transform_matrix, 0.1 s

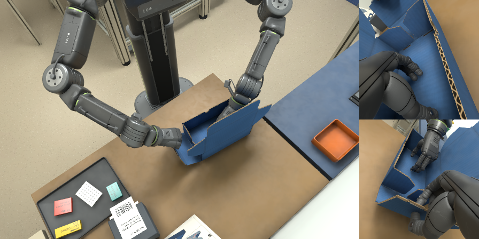R 531 -180 89, 1 4 -100, 19 98 4, 0, tips 13 24 93, 17 36 88, 6 38 53, -9 36 48, -18 35 43. L 530 23 14, 0 0 -100, -34 94 -1, 57, tips 12 -1 104, 19 -72 105, 5 -70 104, -8 -34 54, -18 -33 49. Base. Camera 893 -281 938, -45 17 -88, 45 89 -6
right matrix: -0.981 0.194 0.010 0.531 0.194 0.980 0.036 -0.180 -0.003 0.037 -0.999 0.089; gripper: 0.000; thumb: 0.013 0.024 0.093; index: 0.017 0.036 0.088; middle: 0.006 0.038 0.053; ring: -0.009 0.036 0.048; little: -0.018 0.035 0.043
left matrix: -0.941 -0.339 0.005 0.530 -0.339 0.941 -0.005 0.023 -0.003 -0.006 -1.000 0.014; gripper: 0.057; thumb: 0.012 -0.001 0.104; index: 0.019 -0.072 0.105; middle: 0.005 -0.070 0.104; ring: -0.008 -0.034 0.054; little: -0.018 -0.033 0.049
base: 0.000 0.000 0.000

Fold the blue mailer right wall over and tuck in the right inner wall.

right matrix: -0.981 0.194 0.007 0.533 0.194 0.980 0.035 -0.180 0.000 0.036 -0.999 0.088; gripper: 0.002; thumb: 0.013 0.022 0.093; index: 0.017 0.037 0.089; little: -0.018 0.034 0.044
left matrix: -0.942 -0.336 -0.001 0.528 -0.336 0.942 0.002 0.024 0.001 0.002 -1.000 -0.001; gripper: 0.053; thumb: 0.013 -0.007 0.104; index: 0.020 -0.072 0.105; middle: 0.005 -0.073 0.105; little: -0.018 -0.033 0.048
